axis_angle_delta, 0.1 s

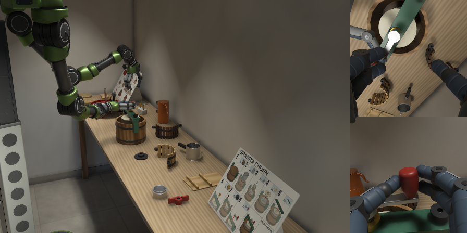R 644 61 1062, 95 -30 0, -30 -95 0, 17, tips 0 -17 144, 12 17 146, -12 17 146. L 699 125 1149, 0 0 -100, 98 20 0, 59, tips 0 39 146, 12 -38 146, -12 -37 147. Base. Camera -483 -1741 1753, 59 73 -34, 78 -63 2

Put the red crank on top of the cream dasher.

right position: 0.1 0.0 -0.6; gripper: 0.2; thumb: 0.0 2.4 -1.1; index: 0.0 -2.4 -1.1; middle: 0.0 -2.4 -1.1
left gripper: 6.0; thumb: 0.0 0.0 0.0; index: 0.0 0.0 0.1; middle: 0.0 0.0 0.0
base: 0.0 0.0 0.0
